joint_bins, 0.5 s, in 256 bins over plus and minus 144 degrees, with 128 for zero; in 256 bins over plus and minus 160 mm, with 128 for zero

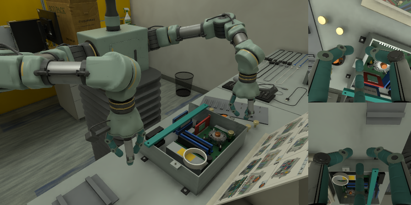R joints 115 51 -109 100 -109 106 42, 491 -303 187, 0 0 -100, -87 49 0, 32, tips 0 -24 147, 21 12 147, -21 12 147. L joints 107 29 -115 82 -106 90 -17, 594 199 124, 9 6 -99, 76 -64 3, 27, tips 0 21 146, 19 -11 147, -19 -11 147. Torso joints 310. Base. Camera 833 -525 587, -62 59 -51, 70 72 -2

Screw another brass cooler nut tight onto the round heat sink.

128 128 128 128 128 128 128 58 128 128 128 128 128 128 128 128 128 125 132 131 121 128 132 171 49 128 129 128 128 128 128 128 128 128 128 128 128 128
